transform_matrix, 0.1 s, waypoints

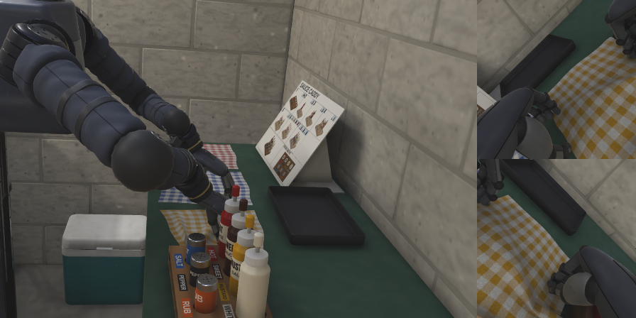R 456 -144 25, 4 0 -100, 99 17 4, 0, tips 14 45 124, 21 51 126, 4 49 125, -13 47 122, -28 49 110. L 449 52 39, 2 -4 -100, -97 23 -3, 47, tips 15 -16 124, 21 -78 125, 4 -78 125, -13 -79 122, -27 -81 109. Base. Camera 300 -1231 605, 15 93 -33, 99 -13 9
right matrix: -0.167 0.985 0.036 0.456 0.986 0.167 0.003 -0.144 -0.003 0.036 -0.999 0.025; gripper: 0.000; thumb: 0.014 0.045 0.124; index: 0.021 0.051 0.126; middle: 0.004 0.049 0.125; ring: -0.013 0.047 0.122; little: -0.028 0.049 0.110
left matrix: -0.233 -0.972 0.022 0.449 -0.972 0.232 -0.043 0.052 0.037 -0.032 -0.999 0.039; gripper: 0.047; thumb: 0.015 -0.016 0.124; index: 0.021 -0.078 0.125; middle: 0.004 -0.078 0.125; ring: -0.013 -0.079 0.122; little: -0.027 -0.081 0.109
base: 0.000 0.000 0.000

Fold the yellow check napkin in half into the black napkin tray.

right matrix: -0.169 0.985 0.037 0.455 0.986 0.169 0.003 -0.140 -0.003 0.037 -0.999 0.041; gripper: 0.001; thumb: 0.018 0.074 0.111; index: 0.019 0.033 0.118; middle: 0.005 0.042 0.121; little: -0.028 0.050 0.110
left matrix: -0.233 -0.972 0.023 0.449 -0.972 0.232 -0.044 0.051 0.037 -0.032 -0.999 0.039; middle: 0.004 -0.079 0.126
